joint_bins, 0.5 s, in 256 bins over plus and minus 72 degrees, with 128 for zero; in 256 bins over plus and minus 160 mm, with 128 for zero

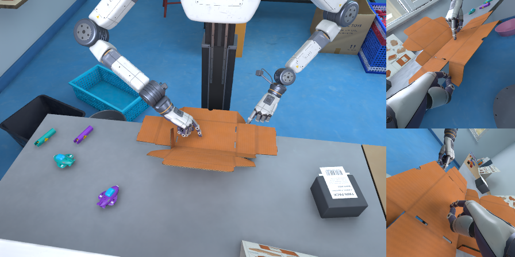R joints 31 46 -77 103 63 -33 -46, 376 -96 772, 18 3 -98, 0 100 3, 0, tips 32 78 95, 29 111 121, 5 40 64, -10 38 59, -22 38 54. L joints -37 47 -33 110 -30 -14 59, 205 194 719, 6 -15 -99, -88 47 -13, 0, tips 33 -78 95, 29 -110 121, 5 -40 64, -10 -38 58, -22 -38 54. Torso joints 799. Base. Camera 1093 57 1608, -67 -11 -74, -14 99 -1

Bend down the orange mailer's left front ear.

128 128 128 128 128 128 128 0 128 128 128 129 127 128 128 128 128 128 128 128 128 128 128 123 129 132 131 126 127 127 0 128 128 128 128 128 128 128 128 128 128 128 128 128 128 128 128 128 128 128
